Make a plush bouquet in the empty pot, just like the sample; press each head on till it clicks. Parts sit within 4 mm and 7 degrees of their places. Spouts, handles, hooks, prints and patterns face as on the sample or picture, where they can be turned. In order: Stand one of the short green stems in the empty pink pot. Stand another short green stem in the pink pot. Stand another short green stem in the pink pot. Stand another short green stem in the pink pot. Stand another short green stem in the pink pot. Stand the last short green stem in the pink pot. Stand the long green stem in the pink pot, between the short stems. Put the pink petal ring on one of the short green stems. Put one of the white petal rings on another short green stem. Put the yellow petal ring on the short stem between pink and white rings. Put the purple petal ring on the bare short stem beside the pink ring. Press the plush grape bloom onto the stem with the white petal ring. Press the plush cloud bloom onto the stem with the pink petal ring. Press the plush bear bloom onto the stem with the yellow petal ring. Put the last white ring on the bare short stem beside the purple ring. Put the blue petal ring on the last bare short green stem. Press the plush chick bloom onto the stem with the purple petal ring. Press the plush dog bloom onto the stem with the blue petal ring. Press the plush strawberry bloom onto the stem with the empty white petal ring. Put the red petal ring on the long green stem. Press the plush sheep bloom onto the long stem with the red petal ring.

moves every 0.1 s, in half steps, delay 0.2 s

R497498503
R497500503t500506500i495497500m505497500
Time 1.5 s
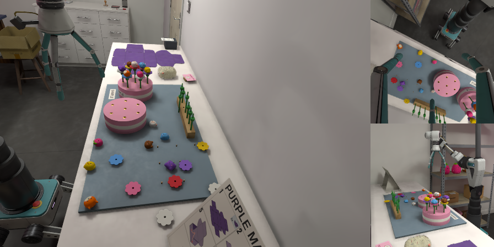C538 R414580399500600500486500599175t500404700i583548700m417548700e385515315

R497502503t500512500i490494500m510494500
R497504500t500512500i490494500m510494500
R497502500t500511500i491495500m509495500
Rt500511500i490495500m510495500
Rt500511500i490495500m510495500
Rt500511500i491495500m509495500
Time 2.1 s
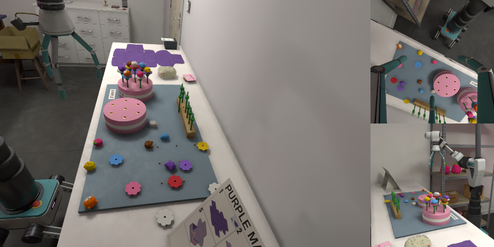C538 R414581399500600500486500599148t500420700i570540700m430540700e385515315

Rt500511500i491494500m509494500
Rt500511500i491494500m509494500
Rt500511500i490494500m509494500
R496496505t500511500i490495500m510494500
R493496505t500511500i490494500m510495500
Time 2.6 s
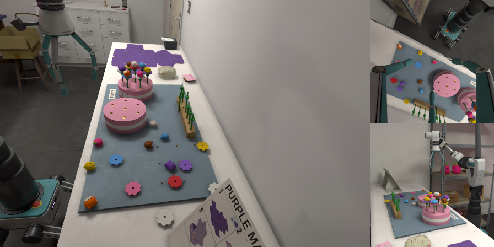C538 R414581399500600500486500599109t500440700i553531700m447531700e385515315

Rt500511500i490494500m510495500
Rt500512500i490494500m510494500
Rt500512500i490494500m510494500
R499498502t500512500i490494500m510494500
Rt500512500i489494500m511494500
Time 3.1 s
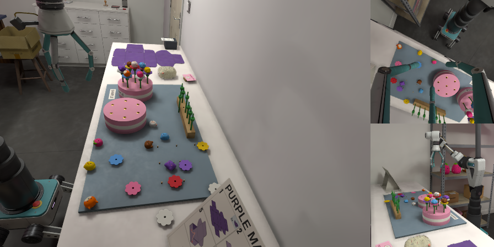C538 R413581399500600500486500599072t500459700i538522700m462522700e385515315

Rt500513500i489494500m511494500
Rt500511500i489494500m511494500 B502502500
Rt500506500i495497500m505497500 B510508502
Rt500503500i495497500m505497500 B522517504
Rt500506498i494496498m506496498 B533527505
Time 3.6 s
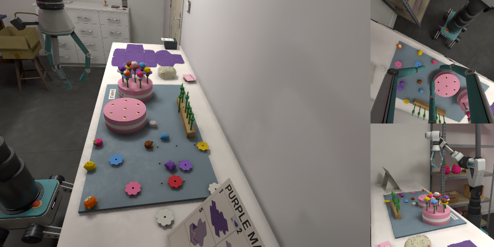C538 R414580399500600500486500599038t500476700i523513700m477513700e386515317

Rt500501500i498499500m502499500 B542535506
Rt500499500 B547539507
Rm499501501 B548540508
B545537508
B540531507
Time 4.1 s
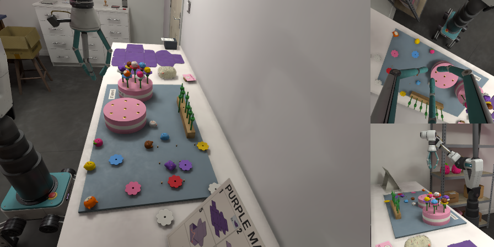C538 R433581424500600500484500599032t500478699i519511700m480511700e407514341

B531523505
B519514503
hold
hold
hold
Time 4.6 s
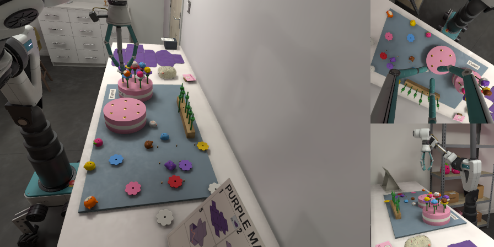C538 R445581439500600500482500598032t500478699i519511700m481511700e419515352

hold
hold
hold
hold
hold
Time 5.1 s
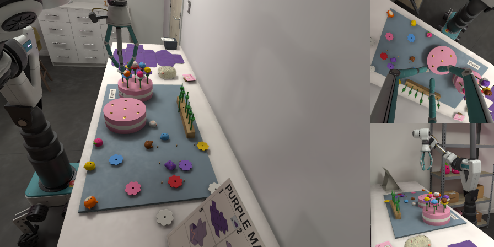C538 R445581437500600500482500598032t500478699i519511700m481511700e419515352

hold
hold
hold
R497504503e509518495
R499518502e522542495
R500536503e536570493
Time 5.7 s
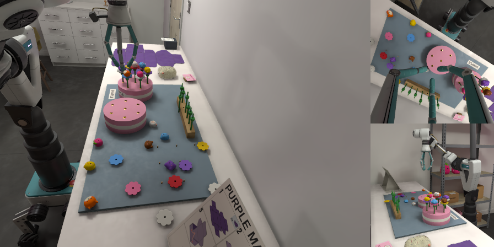C538 R444581438500600500482500598032t500478699i519511700m481511700e419515353

R503554503499500502500e545590493
R502566501e549600493
R500564503e545596493
R499558502e539588493
R497550503e533580494
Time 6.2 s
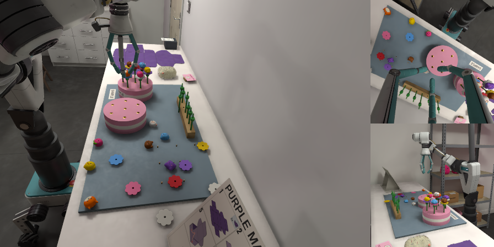C538 R445591438499600500482500598032t500478699i519511700m481511700e428532352

R496550502e535582495
R496552502e537582496
R496546502e534576497
R496544502e534574497
R496538502e532570498
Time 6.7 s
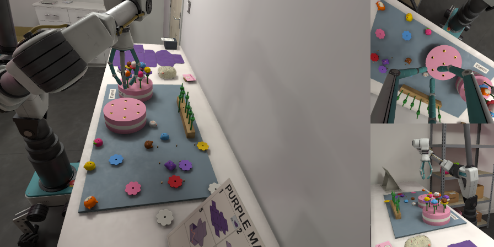C538 R445602438499600500482500598032t500478699i519511700m481511700e435548352

R496534502e532572498
R494524501500500500500e533570501
R492510501e526554500
Re516532500
R493494502
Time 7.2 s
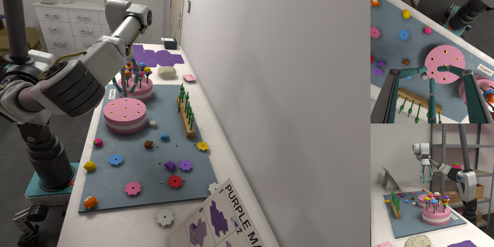C538 R445610438499600500482500598032t500478699i519511700m481511700e442561353

hold
R497500503500500500500
R500502503
hold
R516502500e495500491
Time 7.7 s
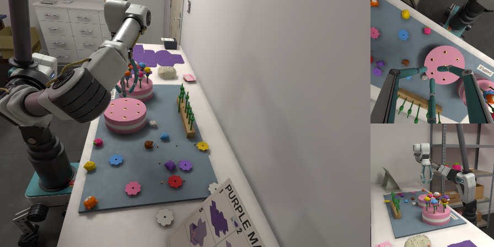C538 R444609438499600500482500598032t500478699i519511700m481511700e443562353

R544506500500496500500e488488490
R582512497500488500500e486486489
R612518496500480500500
R630522495500472497500
R640524495500466497500
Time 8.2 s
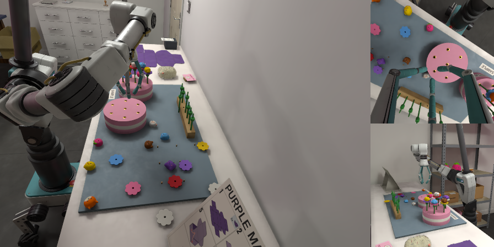C538 R453611437499600500479500598032t500478699i519511700m481511700e441560352

R640522495500460497500e528530523
R640522495500458497500e529526534
R640522495500458497500
R642524497500460497500
R642522497500464497500
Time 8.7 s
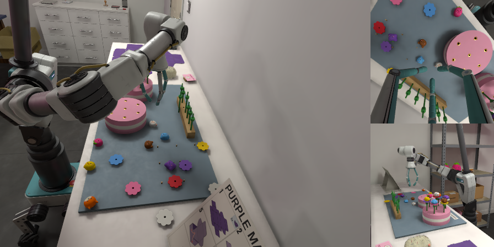C538 R482616436499600500454499589032t500478699i519511700m481511700e447566359

R637520496500470497500
R622518496500480497500
R603516496
R568510499
hold
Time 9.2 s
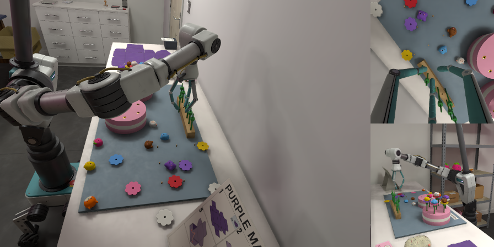C538 R513621434499600500436499577032t500478699i519511700m481511700e454570371

hold
hold
hold
hold
hold
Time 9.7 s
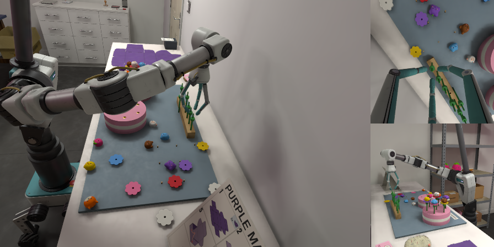C538 R517622434500600500436500576032t500478699i519511700m481511700e454571374

R499512502
R499528504
R499546504
R499550504
R497544503
R497534500
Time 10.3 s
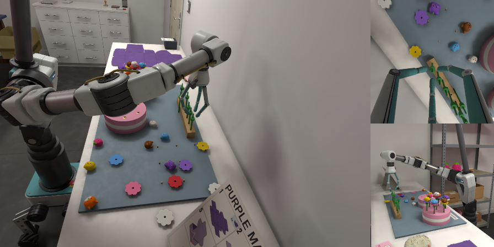C538 R518627434500600500436500576032t500478699i519511700m481511700e455574373

R497520500
hold
hold
hold
Rt500503500i497498500m503498500
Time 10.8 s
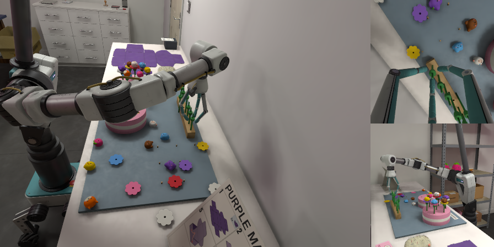C538 R518633434500600500436500576032t500478699i519511700m481511700e456576372

Rt500508500i495497500m505497500
Rt500505500
Rt500505500i495497500m505497500
Rt500501500i498499500m501499500
Rt500506498i493496497m507496497
Rt500512496i486492494m514492494
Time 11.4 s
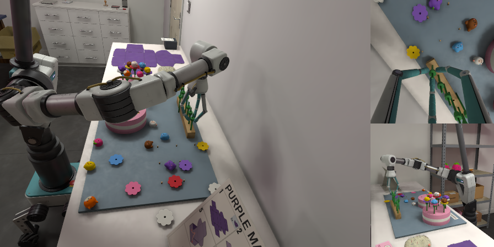C538 R518633434500600500436500577018t500485700i514508700m487508700e456576372

Rt500517494i479488491m521488491
Ri481489492
Ri481489492
R496492502t500514495m519488492
R496472502
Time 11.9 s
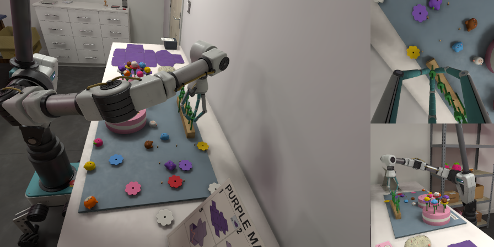C538 R518633434500600500436500577014t500488698i512507699m488507699e456576372

R493446502
R469428503501498498500
R438426506500494500500e480462481
R401440507500486500500e477470458
R377454508500480500500e476476447
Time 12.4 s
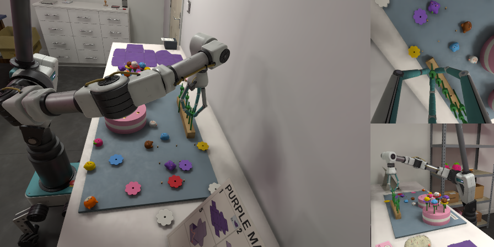C538 R512622435501600501434500575014t500488698i512507699m488507699e454571371

R363468510500472500500e477486440
R360472510499468502500
R359472512499464502500
R358470513499462502500
R359472512500460503500
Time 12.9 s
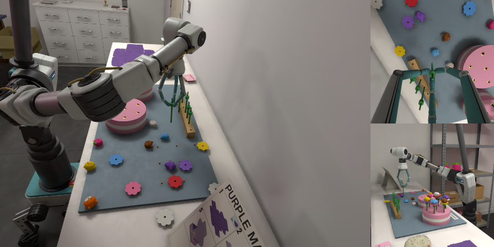C538 R488616437501600500422501562014t500488698i512507699m488507699e448567360

R359472509500458503500
R357472510500458503500
R357472510500460503500e484484485
R359470512499464502500
R359472512499468502500
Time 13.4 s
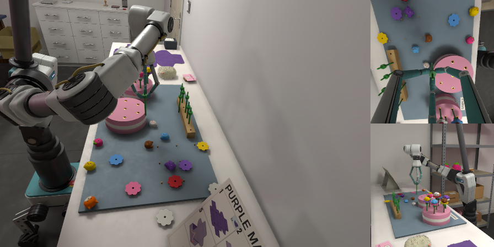C538 R459611439501600501407500537014t500488698i512507699m488507699e445564355

R359480512499472502500
R365492511500478503500
R390514509500486503500
R422530507
R458530504e499504494
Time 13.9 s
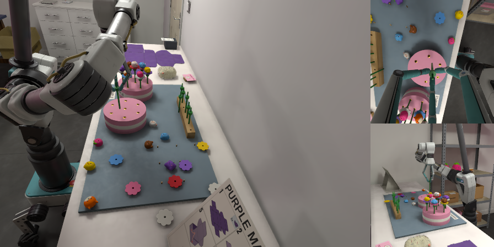C538 R431608441501600500402501518014t500488698i512507699m488507699e442559356

Re501506493
hold
hold
hold
R499498502
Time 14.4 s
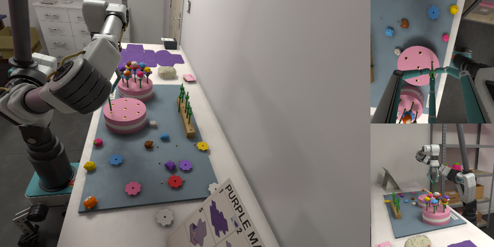C538 R426612441500600500402500517014t500488698i512507699m488507699e442559357

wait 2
R497500500
R497506500
R496510499i481489492m520489491
R497512500
R497512500
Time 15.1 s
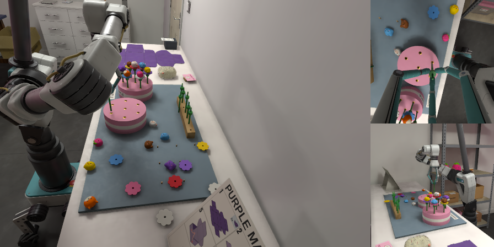C538 R426613441500600500402500517014t500488698i512507699m488507699e442559356

R496512502
R496514502
R497514503
R499514502
R499512502
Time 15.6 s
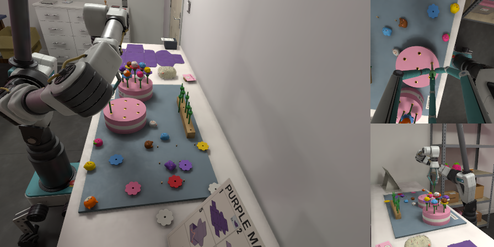C538 R425615441500600500402500517014t500488698i512507699m488507699e443560356

R497512500
R496512502
R497514503
R497514503
R497514503i480490492
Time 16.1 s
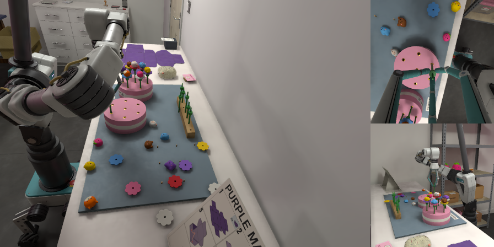C538 R425619441500600500402500517014t500488698i512507699m488507699e444562356

R499512502
R499512502
R499512502
R496514502
R496514502
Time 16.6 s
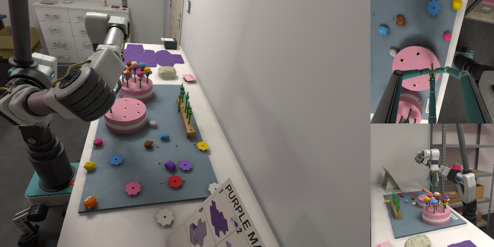C538 R426622441500600500402499517014t500488698i512507699m488507699e445563356

R496514502
R497512503
R499512502
R499512502
R499512502
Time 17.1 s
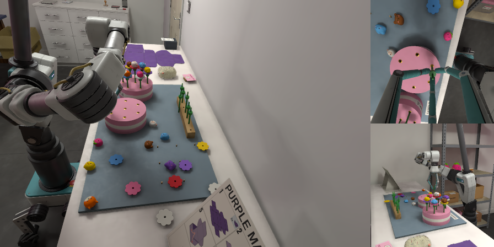C538 R425625441500600500402500517014t500488698i512507699m488507699e445565356

hold
hold
R499498502
hold
hold
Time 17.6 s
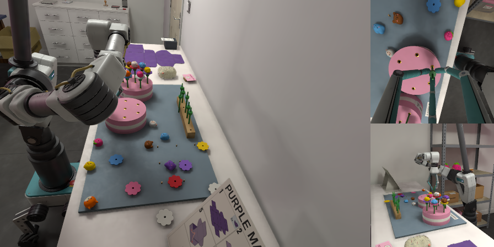C538 R426626441500600501402499517014t500488698i512507699m488507699e446565356

R496498502
Rt500513496i481490492m519489492
Rt500506498i491495497m509494497
Rt500499500i500500501m500500501
Ri501501500m499501500
Rt500499500i501501500m499501500
Rt500498500i502501499m499501499
Rt500497500i503501500m498501500
Rt500494500i505502500m495502500
Rt500494500
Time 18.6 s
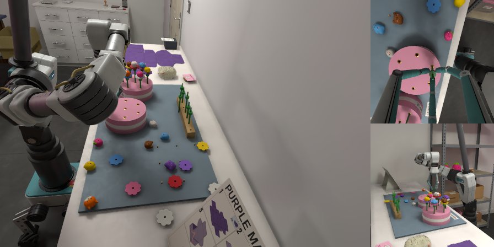C538 R426626441500600500402500517020t500484699i515509699m486509699e446565356

Rt500496500i503502500
Rt500498501
hold
Rm499500500
R497484503
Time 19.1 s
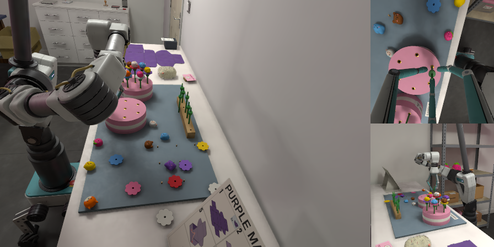C538 R426626441500600500402500517031t500478699i519511699m481511699e446565356

R497462503
R515442504500498500500
R542434506
R577446506498494499500
R605466508498490499500
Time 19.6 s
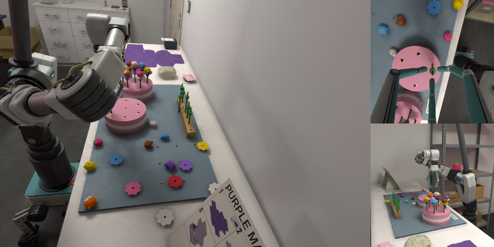C538 R428619442500600501401499517031t500478700i519511699m480511699e445563356

R622486509500486497500
R630500508501484498500e515530504
R633504508500482497500e513520506
R632506509500482497500
R630504511500480497500
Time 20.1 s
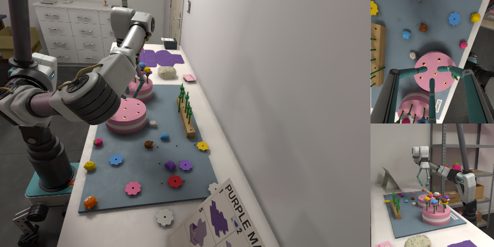C538 R455616443499600501400499506031t500478700i519511699m480511699e447567357

R630506511500480497500
R632506509500480497500
R632504509500480497500e511494537
R630502508500480497500e510490544
R632502509500482497500
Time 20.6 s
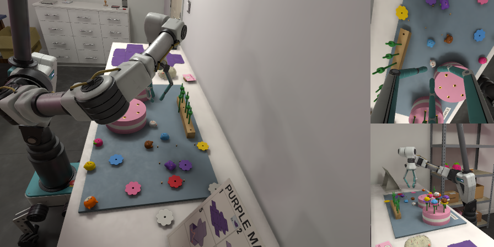C538 R483617444499600500400499492031t500478700i519511699m480511699e451570364

R632504509500486497500
R629510509500488497500
R612518508
R587524507
R553520504
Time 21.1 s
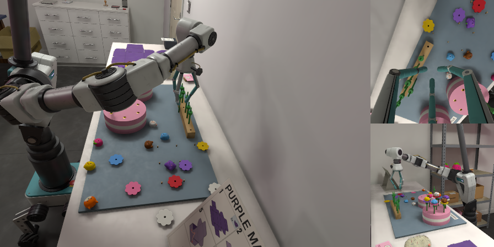C538 R510619446499600500402499482031t500478700i519511699m480511699e455570378

R526512503
hold
hold
hold
hold
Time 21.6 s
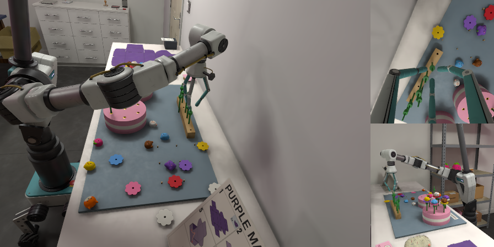C538 R515622446500600500402500482032t500478700i519511699m480511699e456571382

hold
R496512502
R496528502500498500500
R496544502
R497550503
R496544502
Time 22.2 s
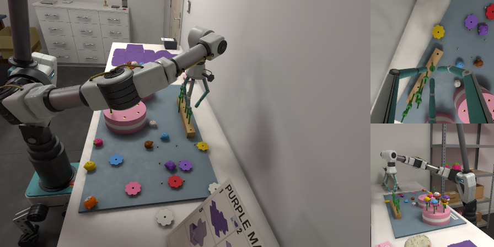C538 R515627446500600500402500482032t500478700i519511699m480511699e456573381

R496532502
R497518500
hold
hold
hold
